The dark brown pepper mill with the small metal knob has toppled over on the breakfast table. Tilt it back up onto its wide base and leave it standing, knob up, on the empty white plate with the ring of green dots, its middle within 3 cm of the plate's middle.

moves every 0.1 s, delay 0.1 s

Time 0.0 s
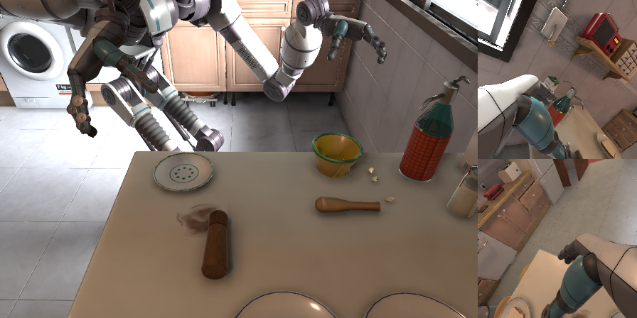C539 R442583389553558438416541465119t521486652i530630654m506630655e328540451 L585599491494540409401506510119t521513652i530370654m506370654e544678603

hold
R507502499501501502500t500503501i500497501m500496500
R518506497502504505500t500507501i500493501m500493500
R524510496503505506500t500510501i500490501m500490500
R521511496503504505500t500511500i500489500m500489500 L502502499
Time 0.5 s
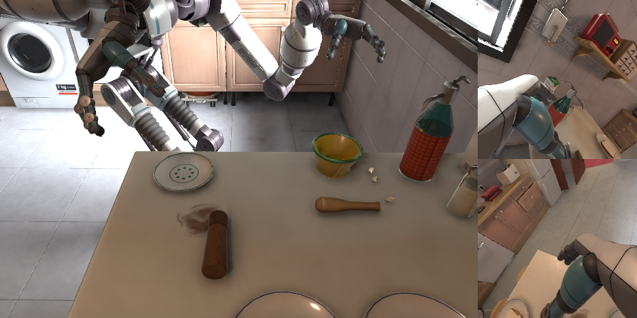C539 R447584388549561438413538469113t521491653i530624655m506625654e333541445 L585599491494540409401506510119t521513652i530370654m506370654e544678603

R515510498502503504500t500510500i500490500m500489500e523517471
R511508499501502503500t500510500i500490500m500489500e520523474 L499498502
R511508499501502503500t500506501i500498500m500498500e520525475 L499499500
R512510497501502503500t500501500m500499500e521522478
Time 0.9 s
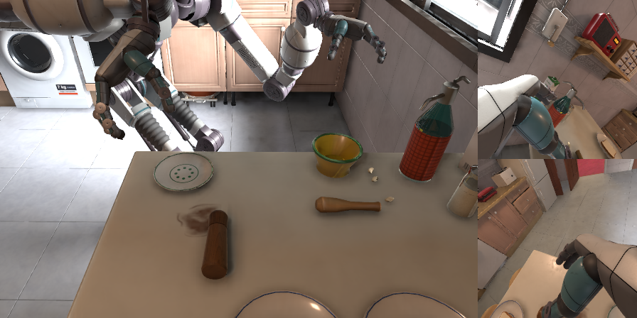C539 R453589387542566438409533474087t522504653i530611655m506612654e345549431 L585599491494540409401506510119t521513652i530370654m506370654e544678603

R512510497501503503500t500503500i500499500m500498500e520510483
R511509498501503503500t500502500i500498500m500498500e519495489
R512511499502503503500t500513500i500491500m500495500e520480494
R513515499502503503500t500501500i500499500m500498500e522468498
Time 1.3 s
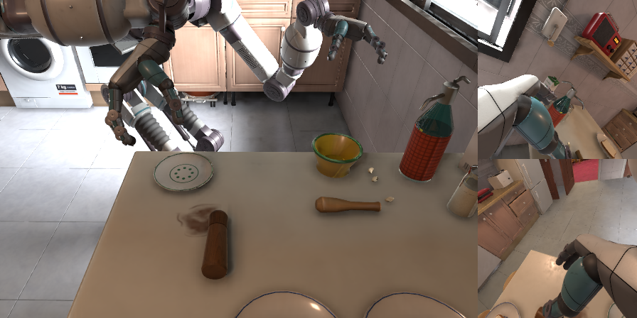C539 R458593386536569437407529479083t522507654i530610655m506611654e354553424 L585599491494540409401506510119t521513652i530370654m506370654e544678603

R515517499502502503500m500499500e525462501
R515516498502502503500i500502500m500499500e528462502
R514517499502503504500m500499500e532465501
R517523498503503505500m500499500e543458503
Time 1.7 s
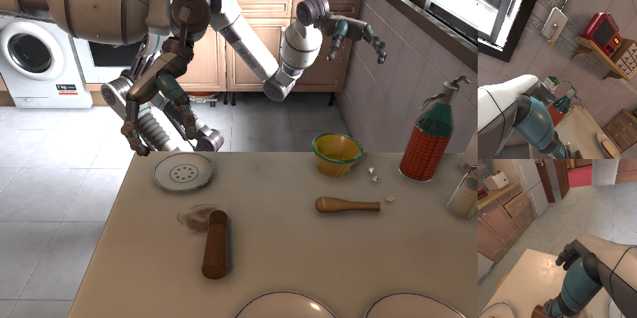C539 R464601386530573438405525484080t521508653i530609655m506608655e365537424 L585599491494540409401506510119t521513652i530370654m506370654e544678603

R521531497504504505500e558452505
R524536498504505506500e570455506
R524540498504505506500m500501500e570475499
R523543497504504506500e564498491
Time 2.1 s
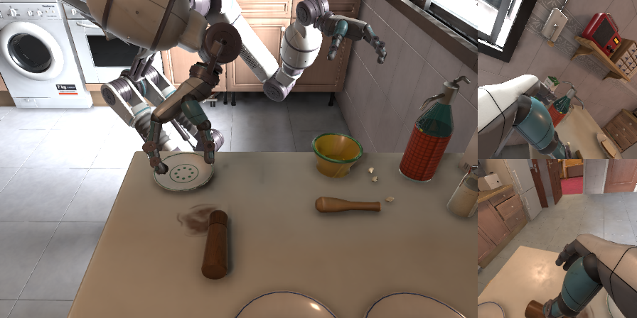C539 R473615385519577439402517491080t521508653i530609655m506608655e390518425 L585599491494540409401506510119t521513652i530370654m506370654e544678603

R522546496504504506500
R522547497503504505500e554520486
R519540498503503504500e535531482
R514530499502502503500e520529484
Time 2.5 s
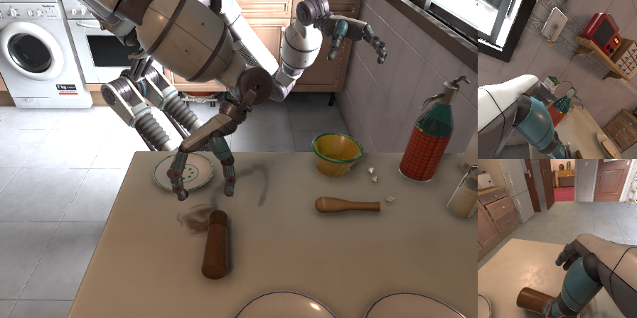C539 R483635384507581442400508499080t521508653i530609655m506609655e418521421 L585599491494541409401506510119t521513652i530370654m506370654e544678603

R506516499501501501500
hold
hold
hold
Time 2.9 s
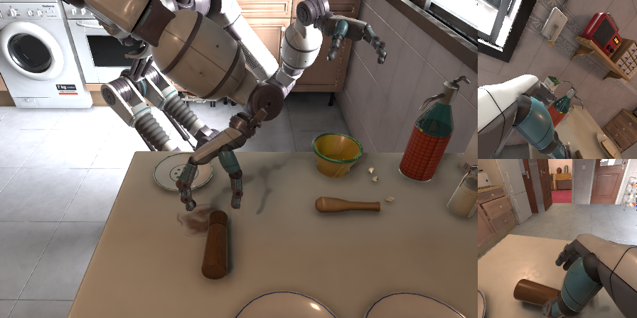C539 R485641384505582443400506501080t521508653i530609655m506609655e424529417 L585599491494540409401506510119t521513652i530370654m506370654e544678603

hold
hold
R499500499
hold
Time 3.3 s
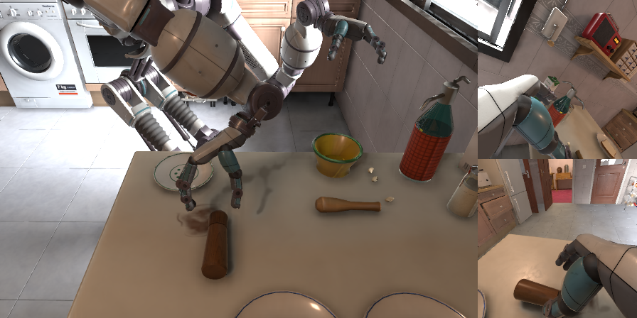C539 R485641384505582443400506500080t521508653i530609655m506609655e424529417 L585599491493540409401506510119t521513652i530370654m506370654e544678603

R499500499
hold
hold
R501501500
R502511496
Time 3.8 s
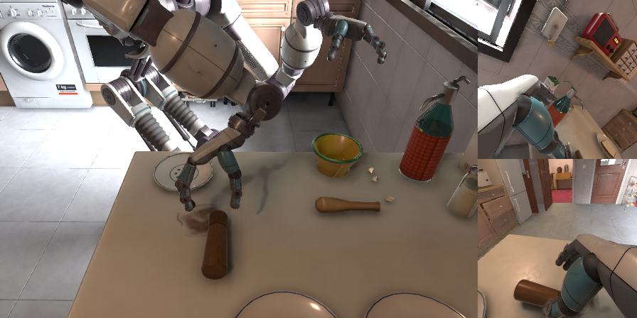C539 R485641383505582443400506500080t521508653i530609655m506609655e423529417 L585599491493540409401506510119t521513652i530370654m506370654e544678603

R504522492t500501500m500498500
R504529489t500504500i500496500m500495500
R504530488
R502526488t500504500m500495500
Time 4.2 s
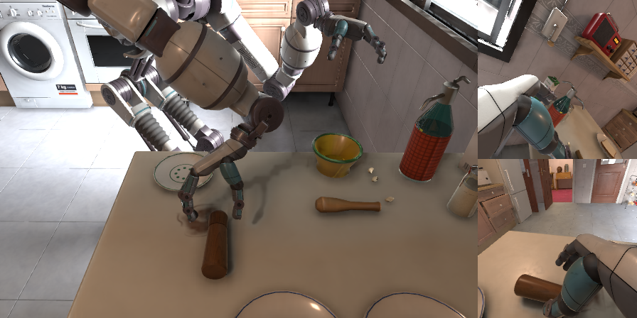C539 R486649380505582443400506501078t521509653i530608655m506607655e428533415 L585599491494540409401506510119t521513652i530370654m506370654e544678603

R500522490t500504500i500496500m500496500
R500517492i500496500
R500512494t500505500
R500506497t499500500i500499500
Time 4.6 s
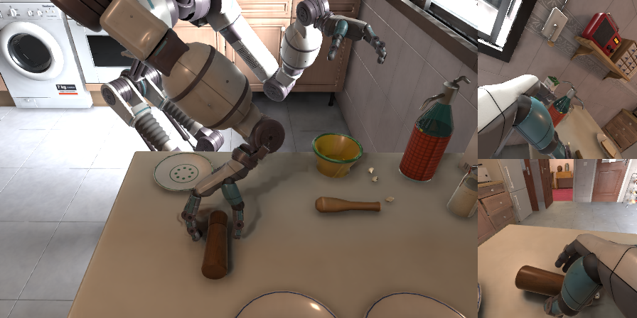C539 R487659376505582443400506501068t522514653i530603655m506601655e433539413 L585599491494540409401506510119t521513652i530370654m506370654e544678603

Rt500501500i500499500m500499500
Rm499500500
Ri500498500m500498500
Rt500504500i500495500m500495500
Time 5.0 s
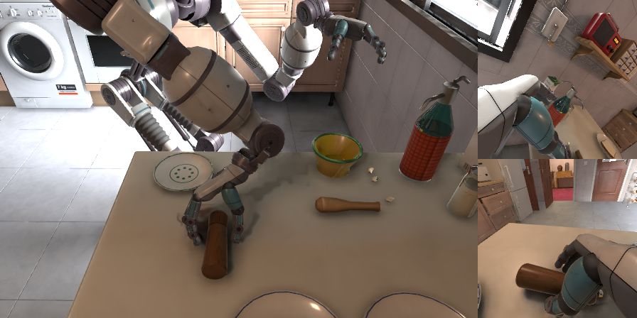C539 R487660375505582443400506500065t521515653i530601655m506601655e433540413 L585599491493540409401506510119t521513652i530370654m506370654e544678603

Rt500508500i500492500m500492500
Rt500510500i500490500m500490500
Rt500511500i500489500m500489500
Rt500510500i500489500m500489500
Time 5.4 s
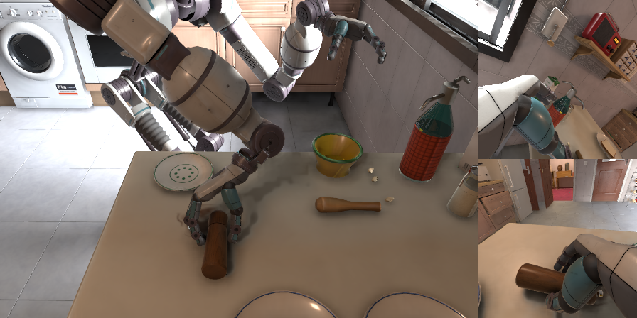C539 R487660375505582443400506500048t522523654i530592655m506591655e433540413 L585599491493540409401506510119t521513652i530370654m506370654e544678603

Rt500501500i500498500m500499500
Rt500508498i500494498m500499498
Rt501519495i500489496m500496497
Rt502526493i500484495m500492497
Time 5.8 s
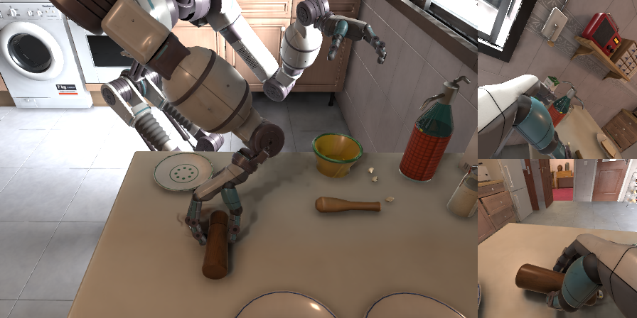C539 R487660375505582443400506500042t521525653i530588655m506588654e433540413 L585599491493540409401506510119t521513652i530370654m506370654e544678603

Ri500484496
Rt502525494i500483496m501491498
hold
hold
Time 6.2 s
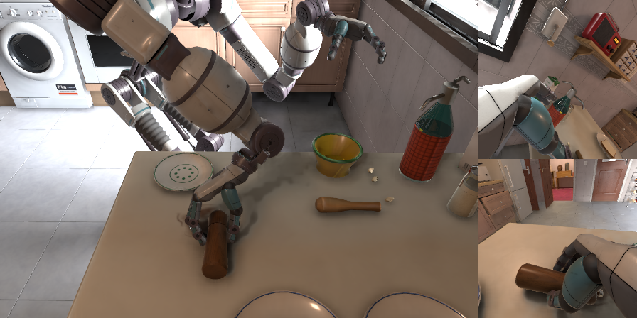C539 R487661375505582443400506500040t521527653i530588654m506588654e433540413 L585599491493540409401506510119t521513652i530370654m506370654e544678603

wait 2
R501499501
hold
R501499501
hold
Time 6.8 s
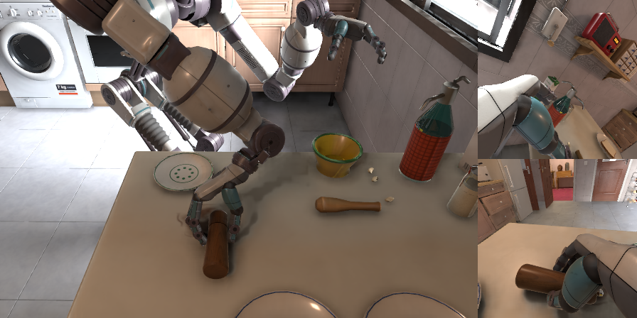C539 R487661375505582443400506500040t521527653i530587654m506588654e433540413 L585599491493540409401506510119t521513652i530370654m506370654e544678603

hold
R499490495t503525494i499483496
R499481488501501500500
R497476477502503497500
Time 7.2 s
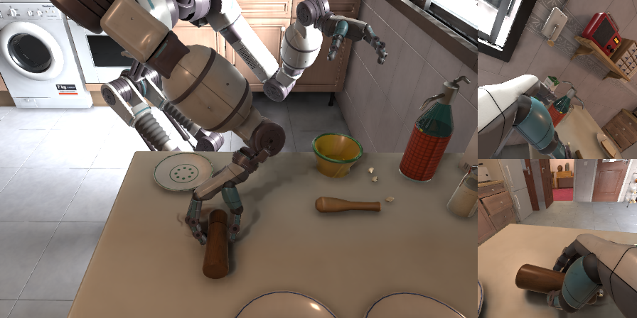C539 R487658374505582444400506501040t521527653i530587654m506588654e433539413 L585599491493540409401506510119t521513652i530370654m506370654e544678603

R495476467504505495500
R492478460506508491500e466505495
R490481458508511489500e464509494
R488483461508512488500e467510495
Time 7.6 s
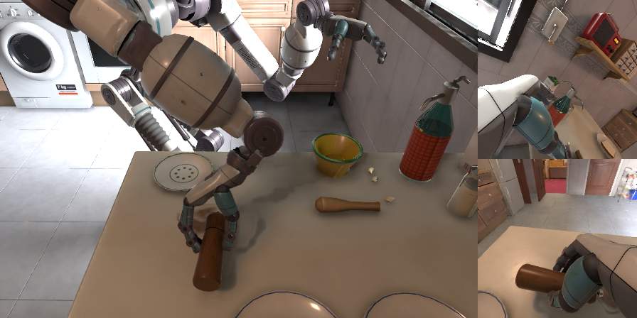C539 R485648359508586450402516511040t521527653i530587654m506588654e422538412 L585599491493540409401506510119t521513652i530370654m506370654e544678603

R489485466508511488500e471513495
R489487472508511487500e473513496
R488489475508512487500
R487489480508512487500
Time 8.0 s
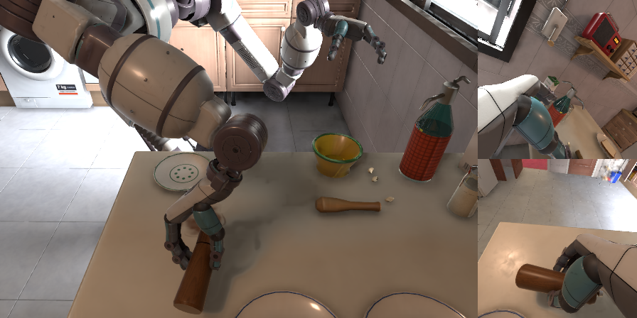C539 R480643345516590460410530531040t521527653i530587654m506588654e409543410 L585599491493540409401506510119t521513652i530370654m506370654e544678603

R487490486509512488500
R487491494509512488500
R487492501508511488500
R486493510508511487500
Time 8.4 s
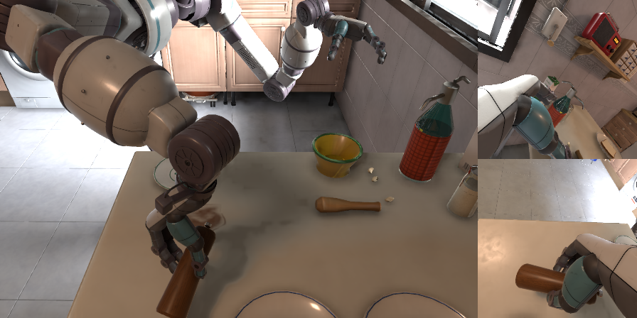C539 R475639341526591468424540552040t522527653i530587654m506588654e399548409 L585599491493540409401506510119t521513652i530370654m506370654e544678603

R486493518509512487500
R487494527509512488500t504525494
R488495535509511488500
R488497542509511488500
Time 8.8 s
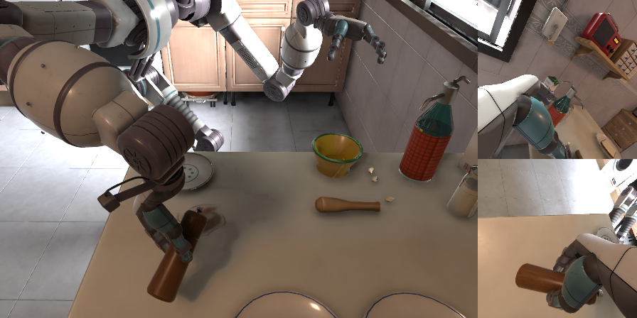C539 R469636350538589474443545569040t522527653i530587655m506587654e381556411 L585599491493540409401506510119t521513652i530370654m506370654e544678603

R489498546510511488500
R491498547509509490500
R493499547508508491500e464572516
R493500549508509491500e470571520
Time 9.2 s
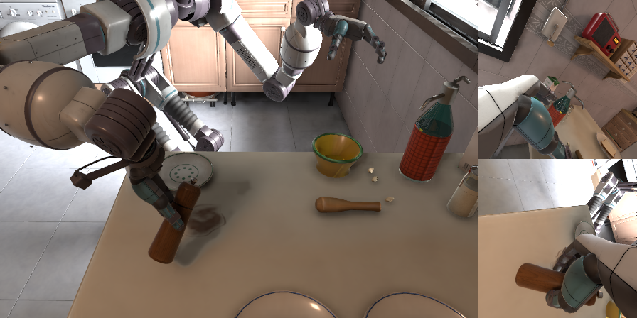C539 R465635370549584478462543582040t523526653i530588655m506587654e360580416 L585599491493540409401506510119t521513652i530370654m506370654e544678603

R491500553508509490500e473569525
R491500556508509490500t501526494
R492500557508509490500
R493502557508509490500
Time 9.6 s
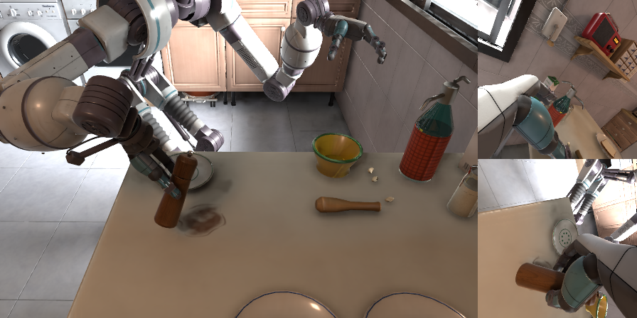C539 R462635392558579479481538590040t523527653i530588655m506587654e348611426 L585599491493540409401506510119t521513652i530370654m506370654e544678603

R494502557509509490500
R494503557509510489500
R494504557509510488500
R494504555510510488500
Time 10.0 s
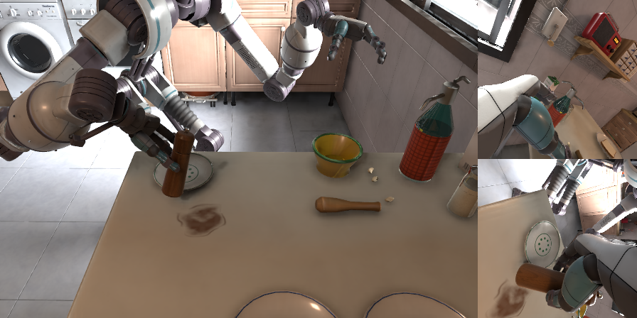C539 R460636417567571478501529596040t523527653i530588655m506587654e340636443 L585599491493540409401506510119t521513652i530370654m506370654e544678603

R494505550510511488500
R495506542510511487500
R496507533510511487500
R498507523509510489500t500525494
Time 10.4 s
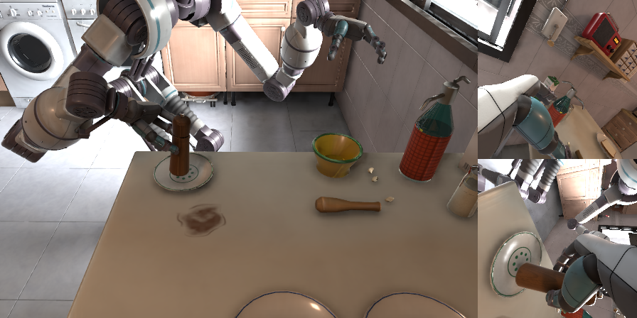C539 R458638436575561475521513597040t523527653i530588655m506587654e336657467 L585599491493540409401506510119t521513652i530370654m506370654e544678603

R499506513507508491500
R499504505505505493500
hold
R500500500501501499500
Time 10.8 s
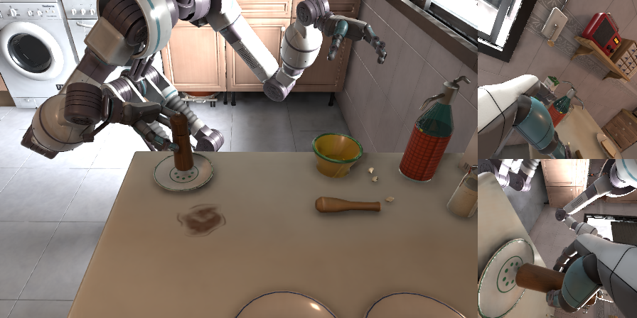C539 R457640441580554472532501595040t523527653i530588655m506587654e337669486 L585599491493540409401506510119t521513652i530370654m506370654e544678603

hold
hold
R499501500
R499503500
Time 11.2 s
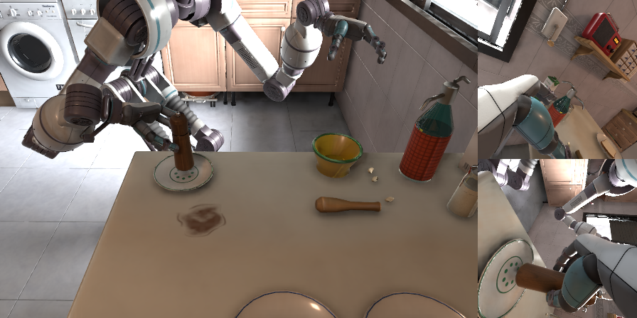C539 R457640441580554472533500594040t523527653i530588655m506587654e337669487 L585599491493540409401506510119t521513652i530370654m506370654e544678603

R500504499499500501500
R500504499
R499505500
R499505500
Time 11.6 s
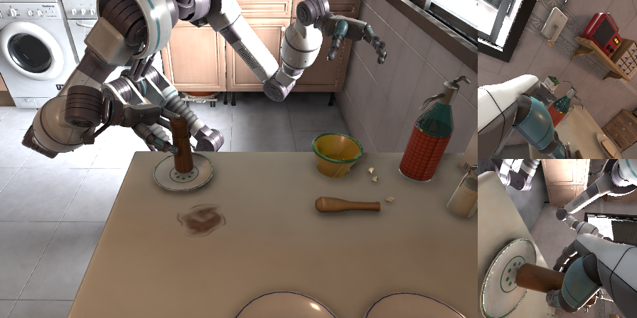C539 R457642441579554472533501594040t523527653i530588655m506587654e337669487 L585599491493540409401506510119t521513652i530370654m506370654e544678603

R499504499
R499504499499500500500
R500505500
R500504500
